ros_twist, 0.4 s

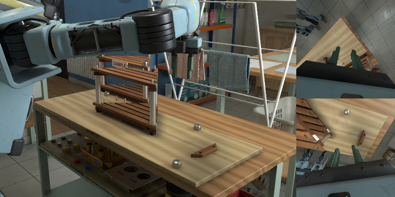R 504 -360 250, -2 0 -100, 47 -88 -1, 38. L 412 365 272, 0 -1 -100, 80 60 0, 35. Base. Camera -312 -1144 510, 62 73 -29, 76 -65 0

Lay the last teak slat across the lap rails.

right_twist: {linear: {x: -0.014, y: -0.191, z: -0.186}, angular: {x: 0.00, y: -0.02, z: -0.68}}
right_gripper: {position: 0.038}
left_twist: {linear: {x: 0.000, y: 0.000, z: 0.000}, angular: {x: 0.00, y: 0.00, z: 0.00}}
left_gripper: {position: 0.035}
cmd_vel: {linear: {x: 0.000, y: 0.000}, angular: {z: 0.000}}
